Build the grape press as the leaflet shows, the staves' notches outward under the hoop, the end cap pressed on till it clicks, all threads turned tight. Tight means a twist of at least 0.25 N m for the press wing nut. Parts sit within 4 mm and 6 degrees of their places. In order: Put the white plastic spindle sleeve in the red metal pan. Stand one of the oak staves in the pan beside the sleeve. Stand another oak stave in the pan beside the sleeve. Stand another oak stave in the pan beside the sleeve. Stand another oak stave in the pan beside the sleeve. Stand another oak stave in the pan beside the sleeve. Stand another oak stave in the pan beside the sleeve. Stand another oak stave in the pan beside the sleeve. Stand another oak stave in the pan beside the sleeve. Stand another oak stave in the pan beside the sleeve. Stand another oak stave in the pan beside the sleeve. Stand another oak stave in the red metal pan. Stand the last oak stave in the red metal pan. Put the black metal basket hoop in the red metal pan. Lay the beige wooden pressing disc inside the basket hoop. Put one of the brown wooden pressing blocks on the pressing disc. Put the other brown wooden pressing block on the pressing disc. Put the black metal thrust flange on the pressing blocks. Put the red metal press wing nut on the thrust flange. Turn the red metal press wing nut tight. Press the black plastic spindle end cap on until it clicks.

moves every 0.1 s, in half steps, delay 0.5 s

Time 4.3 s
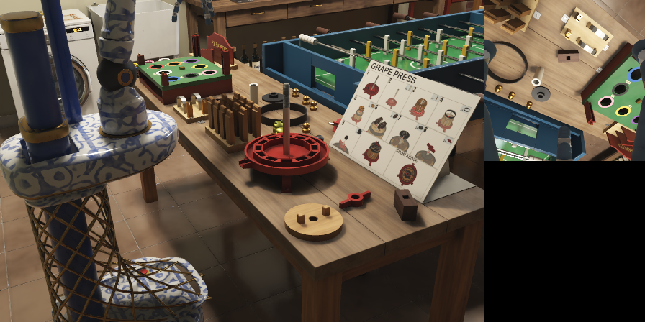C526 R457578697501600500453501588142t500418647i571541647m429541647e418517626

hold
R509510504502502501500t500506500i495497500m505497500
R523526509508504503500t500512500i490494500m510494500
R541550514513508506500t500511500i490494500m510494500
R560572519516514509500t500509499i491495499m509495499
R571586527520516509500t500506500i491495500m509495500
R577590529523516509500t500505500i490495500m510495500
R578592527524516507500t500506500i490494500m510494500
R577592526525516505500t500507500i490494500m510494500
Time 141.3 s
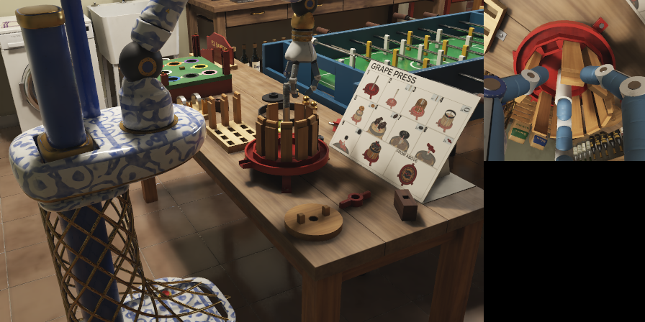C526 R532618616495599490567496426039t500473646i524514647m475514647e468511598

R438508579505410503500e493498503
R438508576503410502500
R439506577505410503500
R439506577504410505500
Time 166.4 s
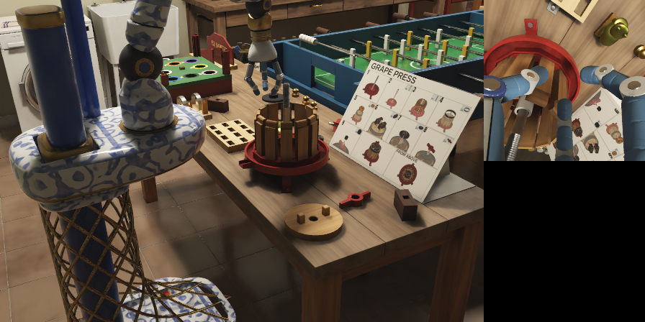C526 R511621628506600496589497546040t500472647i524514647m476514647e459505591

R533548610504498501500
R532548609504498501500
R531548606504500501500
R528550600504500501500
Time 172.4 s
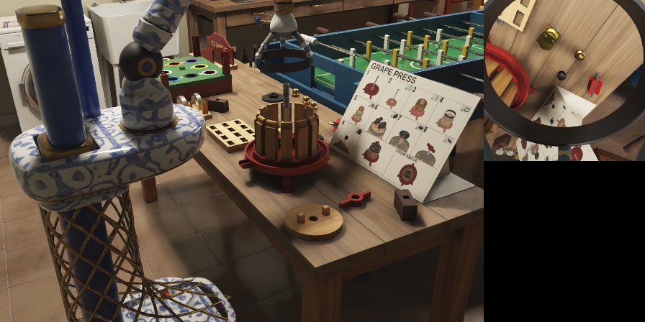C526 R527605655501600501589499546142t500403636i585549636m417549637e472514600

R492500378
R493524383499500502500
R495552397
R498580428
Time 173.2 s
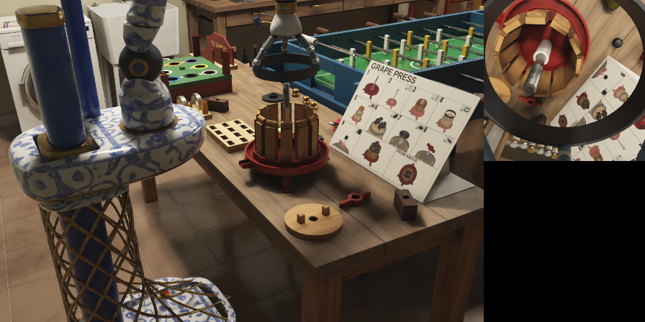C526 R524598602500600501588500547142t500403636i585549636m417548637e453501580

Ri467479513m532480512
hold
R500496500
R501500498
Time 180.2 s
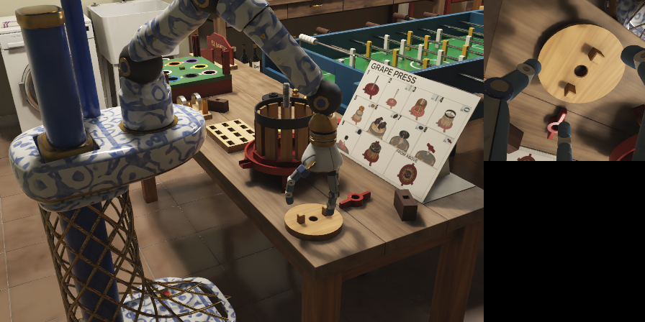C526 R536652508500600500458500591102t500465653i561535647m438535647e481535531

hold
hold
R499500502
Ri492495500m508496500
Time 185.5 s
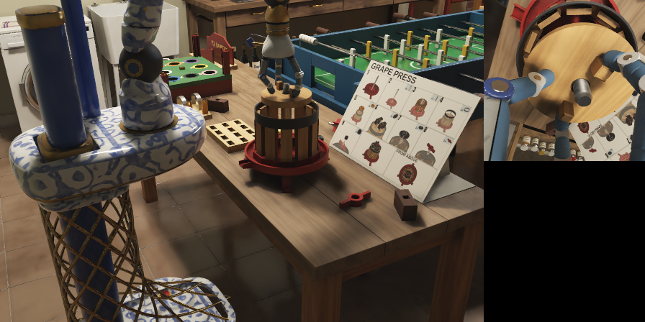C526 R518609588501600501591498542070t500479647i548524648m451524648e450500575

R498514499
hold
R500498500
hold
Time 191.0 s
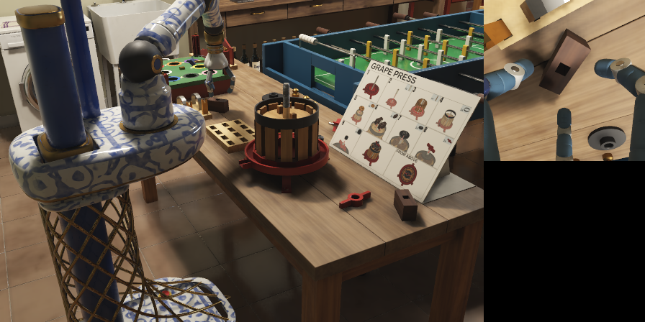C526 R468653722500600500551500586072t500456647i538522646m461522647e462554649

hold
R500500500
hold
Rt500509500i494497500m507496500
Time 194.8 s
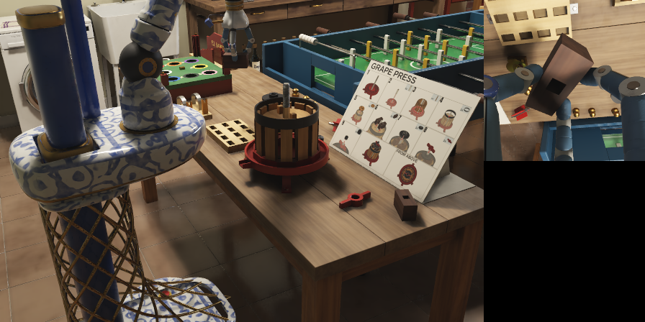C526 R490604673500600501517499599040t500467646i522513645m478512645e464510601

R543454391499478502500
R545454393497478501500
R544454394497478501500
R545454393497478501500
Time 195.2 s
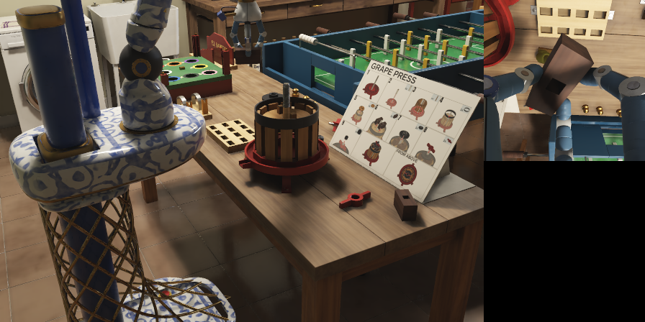C526 R500595649500600500500500600040t500467646i522513645m478512645e455503587

R545456393500478500500
R544456394500478500500
R541464402498480499500
R536496416498482499500
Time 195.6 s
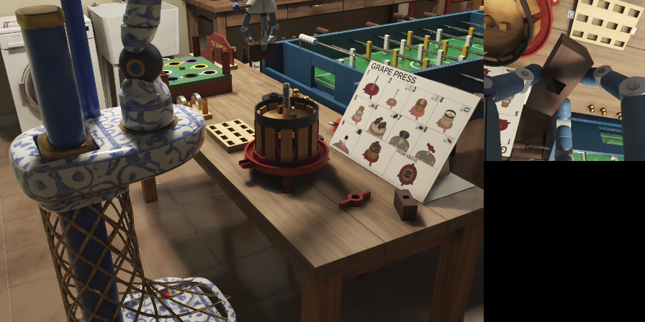C526 R510585626500600500484500599040t500467646i522513645m478512645e446500580

R529534433498486499500
R521576452498492499500e529506476
R514606466498494499500
R508618478
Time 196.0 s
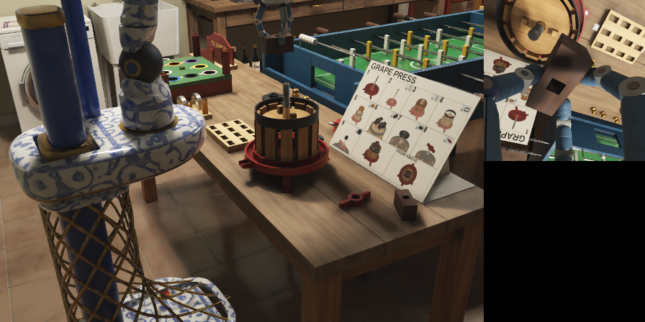C526 R519575602499600500468499595040t500467646i522513645m478512645e443499577

R505614489498498499500
R502592497
R500566500
R499534502
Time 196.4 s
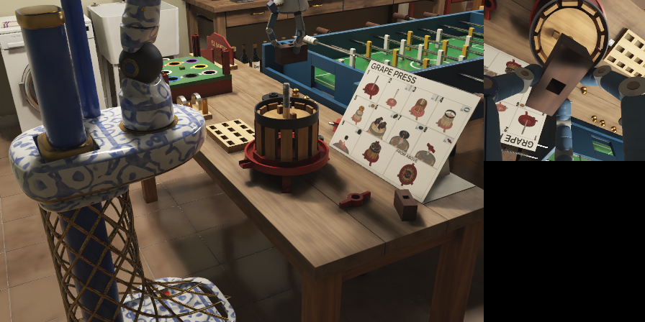C526 R526582587499600500458500591040t500467646i522513645m478512645e448500573

hold
hold
hold
R497508505
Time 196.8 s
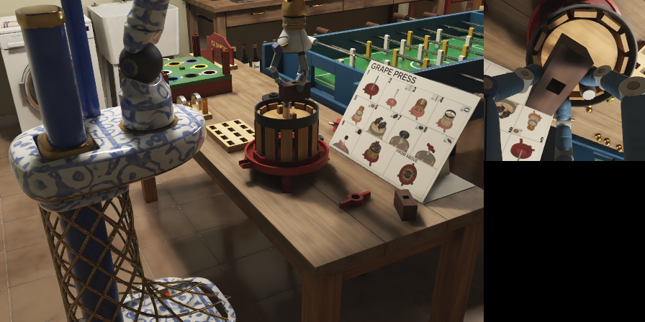C526 R527605584499600499455500589040t500467646i522513645m478512645e458503569

R494516508498498499500
R495518507
R499514504
R500512500
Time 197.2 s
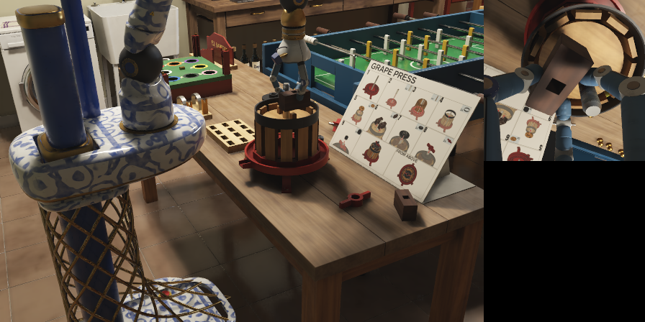C526 R527610584500600499456500590040t500467646i522513645m478512645e460504568

R500514500
R500518500
R500522500
R500524500
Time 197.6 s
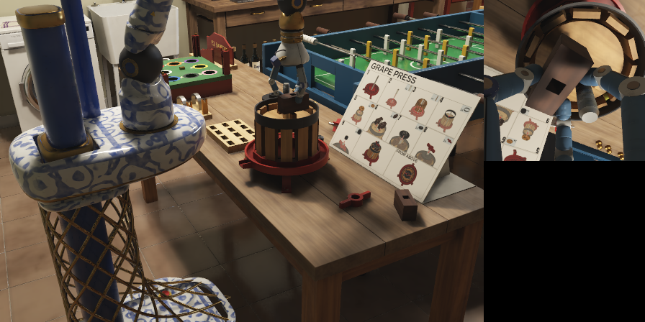C526 R526613585500600498455501589040t500467646i522513645m478512645e461504569

R500522500
R498514499
hold
R500498500
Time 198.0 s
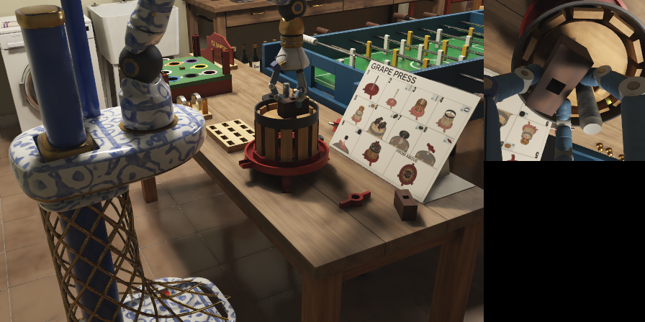C526 R527616585500600499455501589040t500467646i522513645m478512645e463505568

hold
Rt500503501i503501501m498502501
Rt500501500i501500500m499501500
Rt500500499
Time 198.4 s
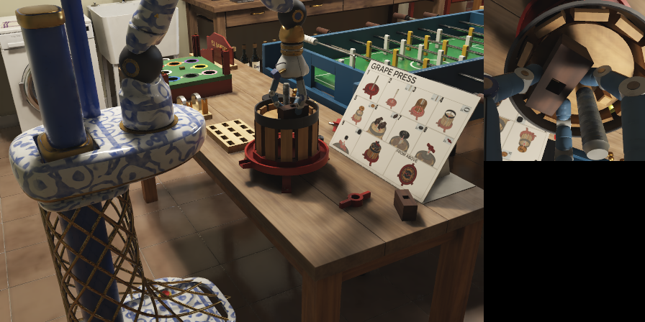C526 R526621585500600499455501589040t500467646i522513645m478512645e465507568

Rt500499499i501500500
Rt500498500m498499500
Rt500498500i502501500m497500500
Rt500494500i507504500m492503500
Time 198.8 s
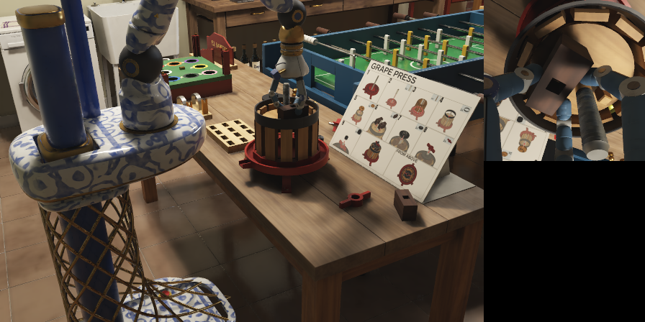C526 R526621585500600499455501589041t500466647i522514646m477513646e465507568

Rt500491500i512506500m489507500
Rt500494501i511506501m490507501
Rt500498501i508504501
hold
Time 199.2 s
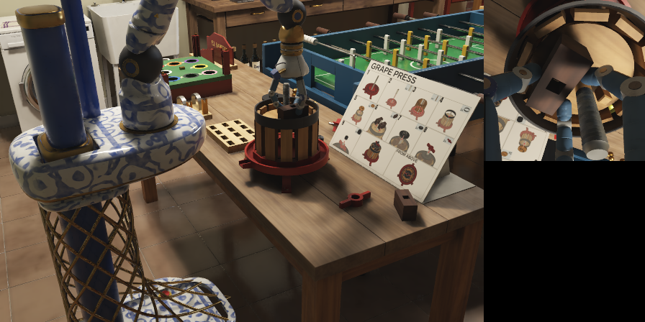C526 R526621585500600499455501589044t500464646i523514646m476513645e465507568

Rt500501500
hold
hold
R500476500t500498500i502501500m498501500
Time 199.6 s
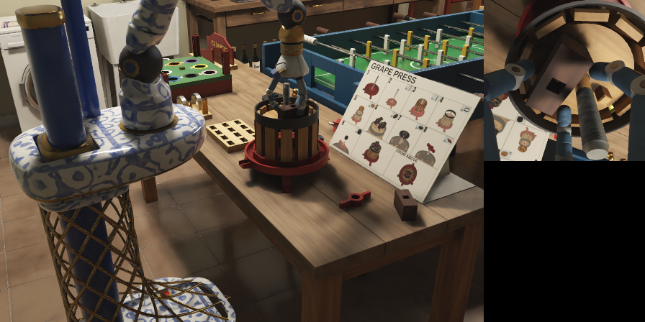C526 R526620585500600499455501589066t500457647i534520646m465520646e465507568

R502452497500502500500
R515444486502512501500
R532452471503528502500m499501500
R555480448506548502500
R574510432508564498500
R582534423508572498500
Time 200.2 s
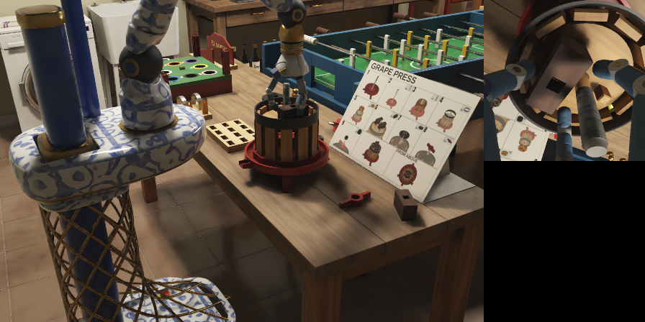C526 R527619585500600499455501589068t500457647i536521647m464521646e464506568

R583546421508574496500
R582550423506574495500
R581550425507572493500
R582552423506574492500
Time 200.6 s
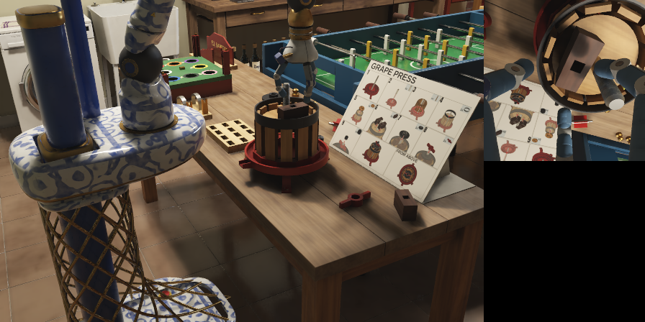C526 R533609579499600501474499597071t500456647i537522647m462522646e464506566

R582552423504574491500
R582552423502574489500
R581552425502574489500
R583554426501574488500
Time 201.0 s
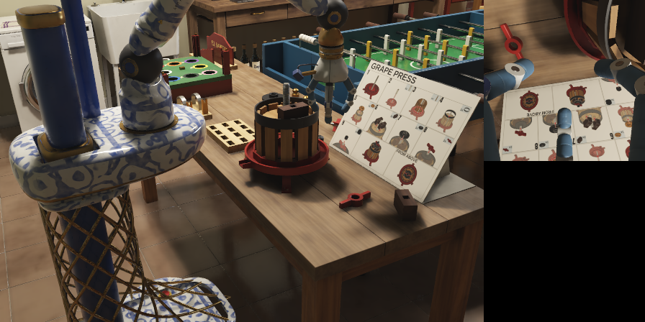C526 R551618562503600507529493596071t500456647i537522647m462522646e478516559

R582556427500572490500
R575562433498566492500
R567566442497558491500
R544558460496540492500
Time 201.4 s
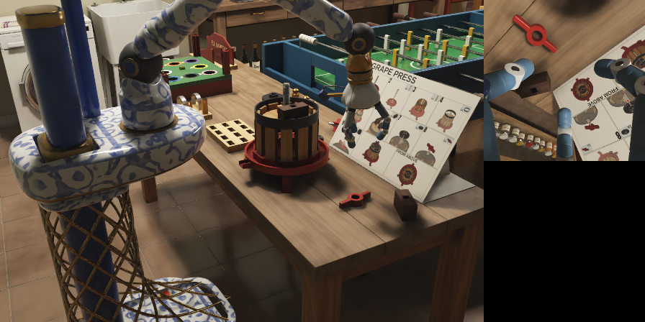C526 R570630546512599506574487566071t500456647i537522647m462522646e490530554

R524546480499522494500
R510526492
R504510498
R501502503498500499500
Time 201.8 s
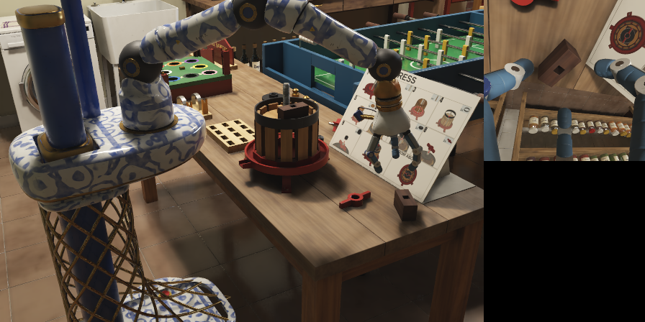C526 R587642530519598499597482519071t500456647i537522647m462522646e502550553

hold
R500498500
hold
hold
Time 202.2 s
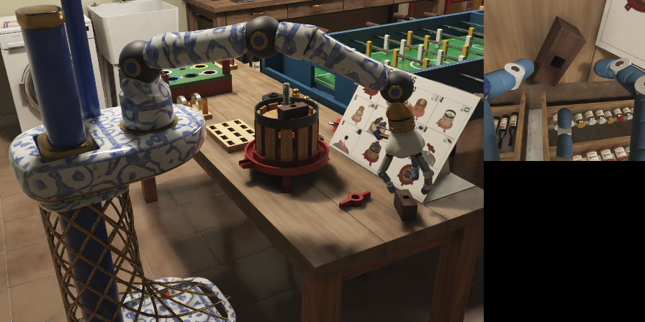C526 R593652524521598494598479499071t500456647i537522647m462522646e507564552

R502516501
R502532504
R502544504
R501546503
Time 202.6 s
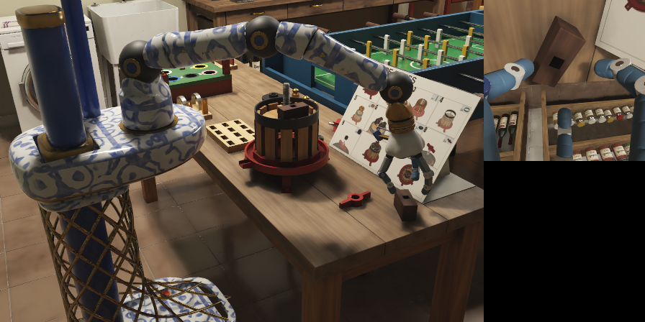C526 R593652524522597493598478499071t500456647i537522647m462522646e507564553

R502538501
R500528500
R500514500
R500504500
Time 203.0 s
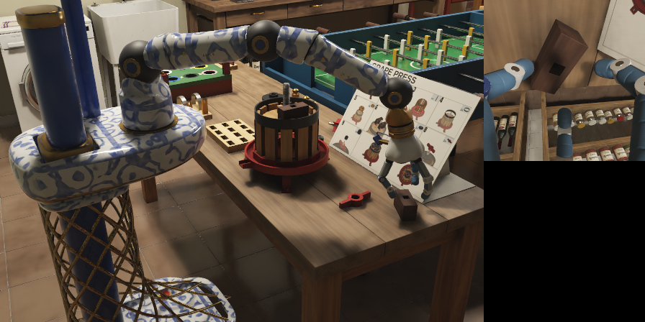C526 R594657525522597493598478499071t500456647i537522647m462522646e507566553

hold
hold
Rt500509500i494496500m505497500
Ri495497501m505497501
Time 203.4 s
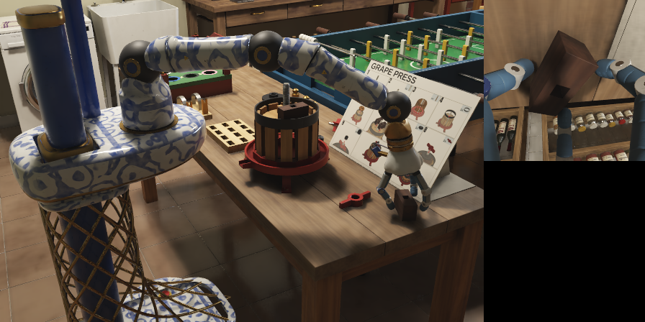C526 R594664525522597493598478499071t500456647i537522647m462522646e508572553

Rt500509500i495497501
Rt500508500i494497500m505497501
Ri494496500m506497500
Rt500505499i494496499m506496499
Rt500505499i494496499m506496499
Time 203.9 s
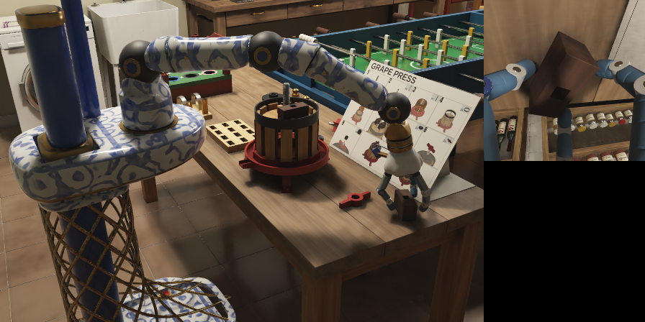C526 R594665525522597493598478500065t500460647i535520647m464521646e508573553

Rt500506499i493496499m506495499
Rt500507498i493495498m506495499
Rt500507498i493494498m505494499
Rt500508497i494492497m505493498
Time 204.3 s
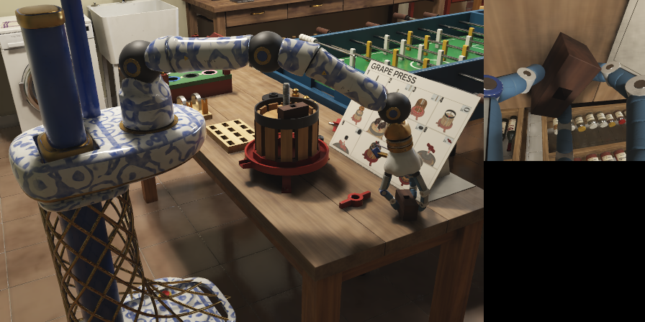C526 R594664525522597493598478500051t500468647i529517647m470518647e508572553

Ri496491497m505492498
R500496500t500509496i498491498m504492498
R500476500
R500450500
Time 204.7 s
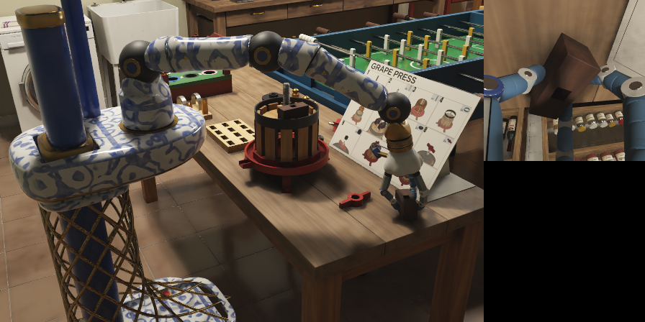C526 R594664525522597493598478500044t500469647i524516647m475516647e508573553

R496420502
R493396507500502500500
R485386514500506500500
R477386523500510500500
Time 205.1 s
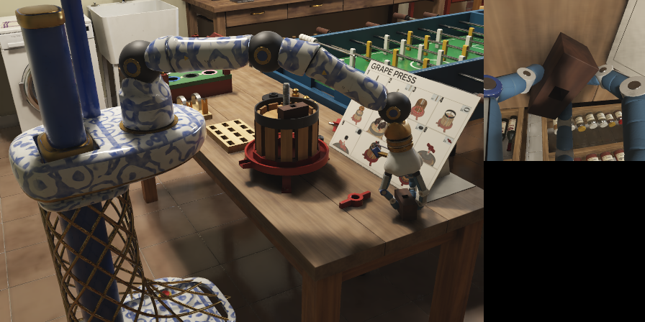C526 R594664525522597493598478499042t500468647i523513646m476514647e508572553

R463404540501516503500
R448422554501522503500
R436436568501528503500
R427442574502530504500
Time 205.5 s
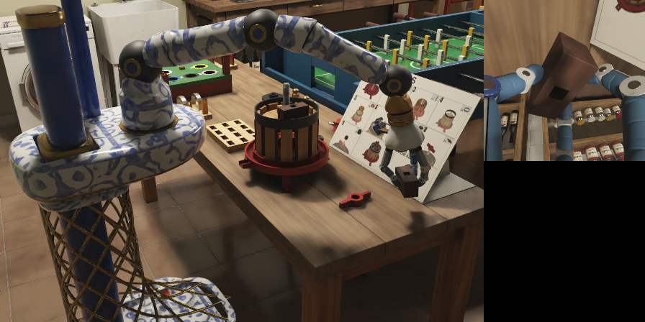C526 R593645526522597493597477498042t500468646i524513646m477514647e506560554

R424442579502532504500
R424442579502534504500
R425444577502534504500
R425444577499532504500
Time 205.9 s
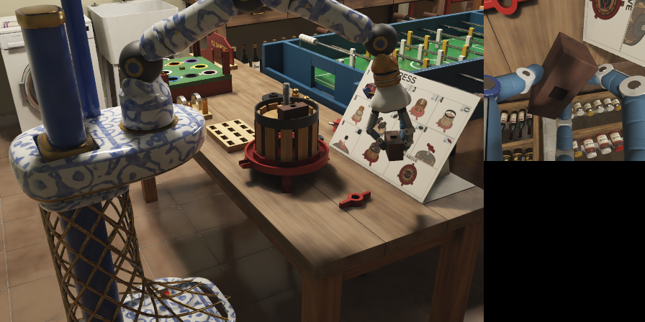C526 R584625535521597490596477485042t500468646i524513646m477514647e498538561

R425442577499532504500
R425442577502532504500e430458527
R425444577502532504500
R425444577502532504500
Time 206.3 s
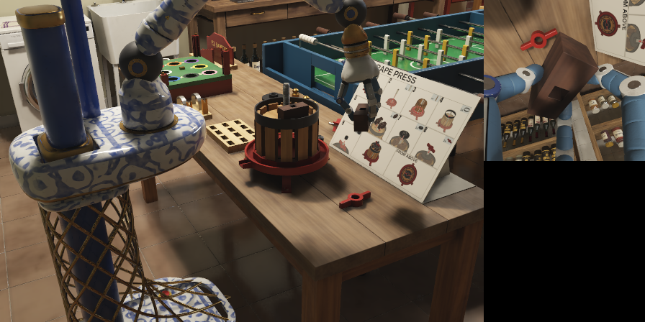C526 R568613551518597486590478462042t500468646i524513646m477514647e485520575

R427442578502534504500
R426442575502534504500
R426444575501532503500
R430448573501530503500
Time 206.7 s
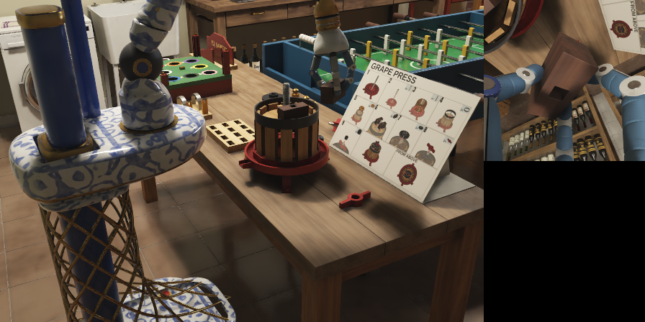C526 R551600568513598483579480442042t500468646i524513646m477514647e469509583

R441466561502526504500
R454492549502522504500
R468538536501516503500
R476580527499510502500
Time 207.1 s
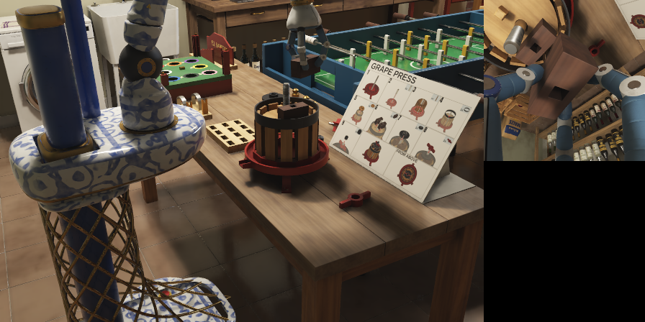C526 R535588584508598482562481424042t500468646i524513646m477514647e454502586

R486604517499508502500
R492608509502504501500
R495586504
R497560501
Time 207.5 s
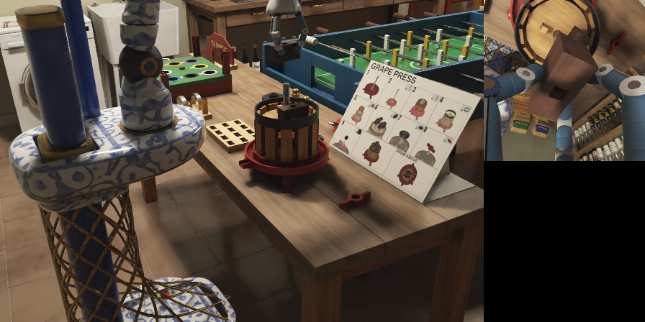C526 R523583596504598482548482414042t500468646i524513646m477514647e445500585

R500530500
hold
hold
hold
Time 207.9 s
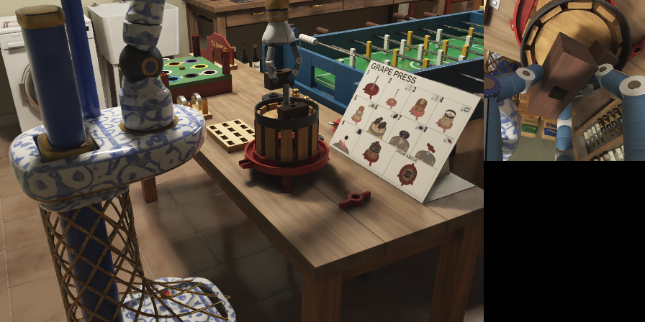C526 R520605599502598481544482412042t500468646i524513646m477514647e450502589

R503508492503502499500
R503516485504504501500
R502518487504504501500
R502516494503502502500
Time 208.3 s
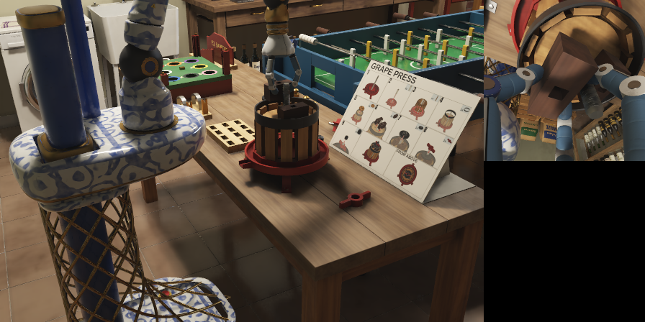C526 R520611599502598482544482412042t500468646i524513646m477514647e454503591

R502514497
R501514498
R500516500
R500520500
